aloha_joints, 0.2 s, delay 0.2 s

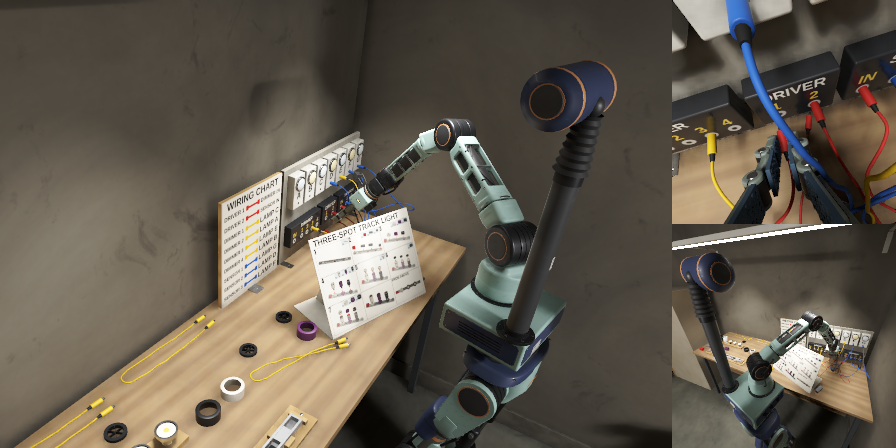R joints 24 56 5 84 65 17 -91, 735 -168 114, 61 12 -78, 18 -98 -1, 11. Torso joints 425. Base. Camera -354 1202 1036, 55 -69 -48, -74 -66 10
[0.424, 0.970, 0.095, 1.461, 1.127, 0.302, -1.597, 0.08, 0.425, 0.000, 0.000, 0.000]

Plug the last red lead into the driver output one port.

[0.415, 0.995, 0.095, 1.430, 1.129, 0.290, -1.590, 0.00, 0.425, 0.000, 0.000, 0.000]
